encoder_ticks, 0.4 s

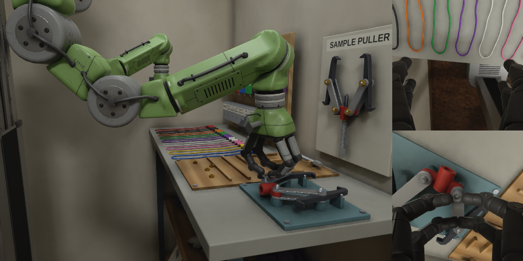R joints 15 -5 39 79 131 139 0, 496 -291 46, 9 4 -99, -40 92 0, 10, tips 18 -13 131, 18 13 131, -18 6 129, -18 -6 130. L joints 27 -34 83 66 64 -153 128, 393 355 119, 0 0 -100, 0 -100 0, 126, tips 18 74 147, 18 -74 147, -18 -74 147, -18 74 147. Torso joints 781. Base. Camera 153 -828 259, 30 94 -18, 95 -31 -1
2218,1991,2494,2941,3538,3625,2045,10,18,-13,131,18,13,131,-18,6,129,-18,-6,130,2353,1662,2991,2796,2780,306,3500,126,18,74,147,18,-74,147,-18,-74,147,-18,74,147,781,0,0,2048

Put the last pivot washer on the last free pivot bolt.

2219,1995,2478,2943,3553,3604,2059,0,18,-9,128,18,7,128,-18,3,127,-18,-3,128,2353,1662,2991,2796,2780,306,3500,126,18,74,147,18,-74,147,-18,-74,147,-18,74,147,781,0,0,2048
